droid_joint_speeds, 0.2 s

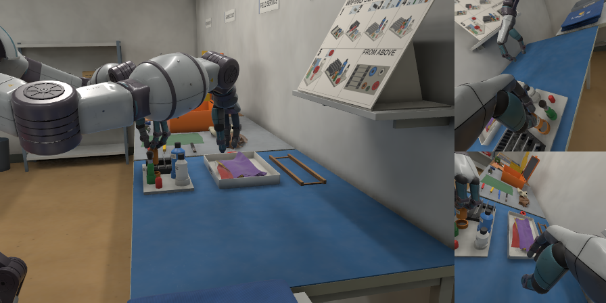R joints 102 31 -68 79 89 -66 -26, 854 -41 173, 0 1 -100, 39 92 0, 44, tips 21 26 153, 30 90 154, 5 90 154. L joints 78 57 -54 129 55 -73 34, 615 147 139, -2 -1 -100, -86 50 2, 10, tips 21 -43 153, 30 -70 153, 6 -76 155. Torso joints 419. Base. Camera 765 -1241 455, 7 97 -25, 100 -8 -2

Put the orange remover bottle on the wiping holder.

[0.00, 0.00, 0.00, 0.00, 0.00, 0.00, 0.00, 0.63, 0.000, 0.000, 0.000, 0.000, 0.000, 0.000, 0.000, 0.000, 0.000, -0.07, -0.01, -0.03, -0.02, -0.08, 0.06, -0.01, 1.00, 0.000, 0.000, 0.000, 0.000, 0.000, 0.000, 0.000, 0.000, 0.000, 0.000, 0.000, 0.000, 0.00]
